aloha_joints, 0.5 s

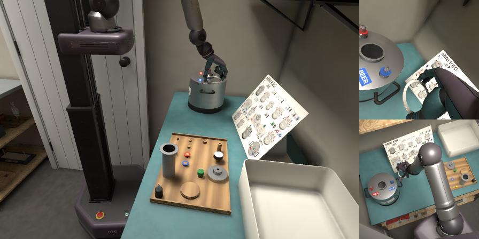R joints 8 52 6 110 -24 -18 5, 554 22 1028, 0 0 -100, 97 25 0, 75, tips 14 1 124, 24 91 125, 6 92 125, -10 43 56, -22 42 51. Torso joints 935. Base. Camera 285 -992 1394, 9 85 -51, 100 -8 4
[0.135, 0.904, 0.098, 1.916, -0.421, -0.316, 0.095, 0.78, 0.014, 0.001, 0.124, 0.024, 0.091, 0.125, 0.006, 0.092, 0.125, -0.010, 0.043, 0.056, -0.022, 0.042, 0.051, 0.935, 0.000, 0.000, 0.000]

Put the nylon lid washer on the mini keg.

[-0.191, 0.917, 0.070, 1.787, -0.258, -0.206, 0.092, 0.63, 0.015, 0.013, 0.125, 0.023, 0.086, 0.126, 0.006, 0.085, 0.125, -0.011, 0.043, 0.055, -0.022, 0.042, 0.051, 0.935, 0.000, 0.000, 0.000]
